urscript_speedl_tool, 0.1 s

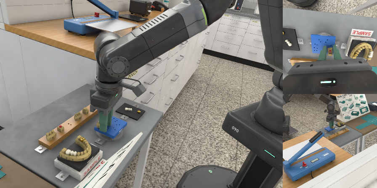R -51 382 470, 0 100 0, -26 0 -96, 21. Camera 429, 7 49 87, 99 -14 0

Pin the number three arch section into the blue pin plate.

speedl(in_tool([0.003, -0.002, -0.060, 0.00, 0.00, 0.00]), a=5)
rq_move(206)
